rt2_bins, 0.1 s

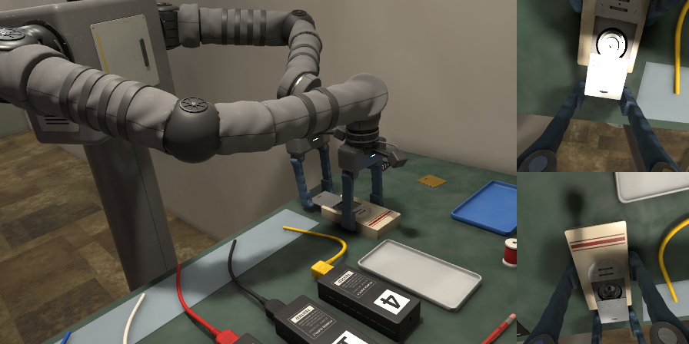R 597 17 20, -2 1 -100, -48 -88 0, 79. L 483 74 23, 10 -5 -99, -48 -88 0, 54. Camera 731 -763 495, -38 83 -41, 92 37 -13

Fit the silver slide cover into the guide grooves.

0 128 128 128 128 128 128 132 131 126 128 128 129 128 172
